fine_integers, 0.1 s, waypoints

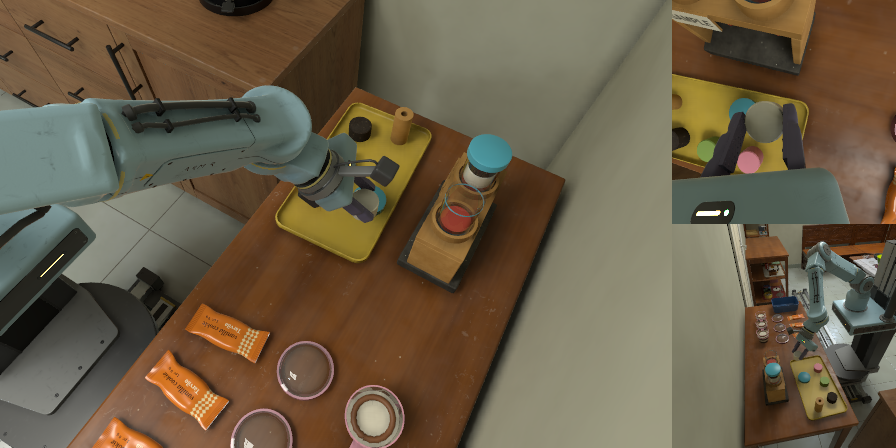R 583 410 111, 58 25 -77, 42 -91 2, 41. Camera 705 91 661, -23 44 -87, 86 51 3
58281,40975,11053,-27743,-6270,-9980,4060

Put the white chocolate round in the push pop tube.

61965,42071,16946,-28160,-5320,-10079,3589
